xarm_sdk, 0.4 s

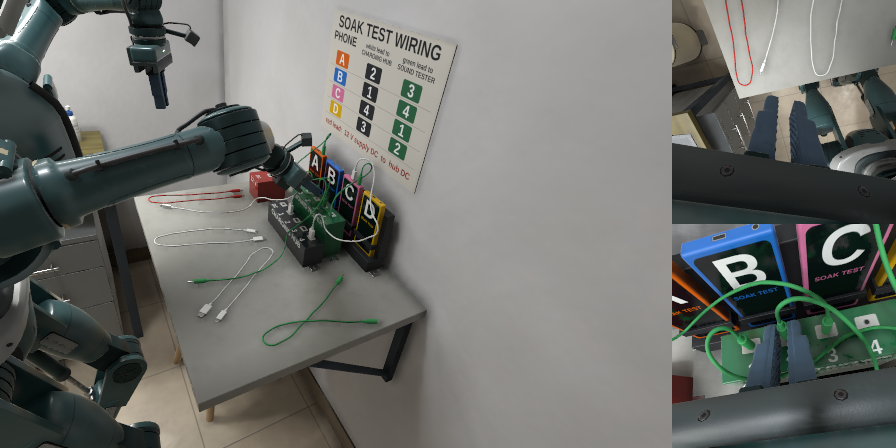R 642 48 136, 76 0 -65, 0 -100 0, 9. L 328 232 312, 7 -4 -100, -43 -90 0, 13. Base. Camera 192 -689 606, 49 68 -55, 85 -51 14
right.set_servo_cartesian([641.9, 48.1, 136.0, -179.9, -49.7, -0.1])
right.set_gripper_position(66)
left.set_servo_cartesian([327.7, 231.8, 312.0, 179.8, -4.4, -25.5])
left.set_gripper_position(98)
base.move(0.0, 0.0, 0.0)

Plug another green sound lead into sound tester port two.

right.set_servo_cartesian([641.0, 48.5, 132.6, -180.0, -49.4, 0.1])
right.set_gripper_position(3)
left.set_servo_cartesian([328.2, 231.9, 311.7, 179.8, -4.4, -25.5])
base.move(-0.1, -0.1, 0.0)
